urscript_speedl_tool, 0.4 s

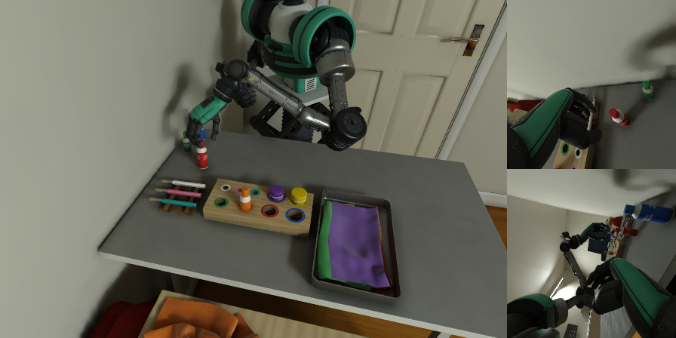R 6 464 1071, 69 -48 -53, -54 14 -83, 18, tips 15 30 125, 21 63 125, 4 63 125, -13 63 121, -28 66 110. L -138 498 786, 1 100 -1, 92 0 40, 33, tips 15 -23 124, 21 -70 125, 4 -71 125, -13 -71 122, -28 -73 109. Base. Camera 630, 1 61 79, 100 -1 0

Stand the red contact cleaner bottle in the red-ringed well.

speedl(in_tool([0.000, 0.000, 0.000, 0.00, 0.00, 0.00]), a=5) # right
rq_move(207) # right
set_thumb([0.000, 0.000, 0.000]) # right
set_index([0.000, 0.000, 0.000]) # right
set_middle([0.000, 0.000, 0.000]) # right
set_ring([0.000, 0.000, 0.000]) # right
set_little([0.000, 0.000, 0.000]) # right
speedl(in_tool([0.078, -0.011, 0.019, 0.00, -0.01, 0.02]), a=5) # left
rq_move(169) # left
set_thumb([0.000, 0.000, 0.000]) # left
set_index([0.000, 0.000, 0.000]) # left
set_middle([0.000, 0.000, 0.000]) # left
set_ring([0.000, 0.000, 0.000]) # left
set_little([0.000, 0.000, 0.000]) # left
set_base([0.000, 0.000, 0.000])
